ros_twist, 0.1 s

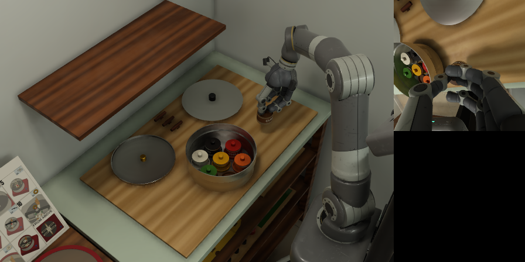R 435 -295 142, 17 27 -95, -48 -82 -32, 9, tips 0 -30 181, 30 -17 152, 0 2 169, -30 -16 152. Base. Camera 5 872 1321, 37 -58 -73, -86 -50 -4

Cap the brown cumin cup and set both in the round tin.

twist: {linear: {x: 0.009, y: 0.213, z: 0.087}, angular: {x: 0.00, y: 0.00, z: 0.26}}
gripper: {position: 0.000}
thumb: {thumb_x: 0.000, thumb_y: 0.000, thumb_z: 0.000}
index: {index_x: 0.000, index_y: 0.000, index_z: 0.000}
middle: {middle_x: 0.000, middle_y: 0.000, middle_z: 0.000}
ring: {ring_x: 0.000, ring_y: 0.000, ring_z: 0.000}
cmd_vel: {linear: {x: 0.000, y: 0.000}, angular: {z: 0.00}}
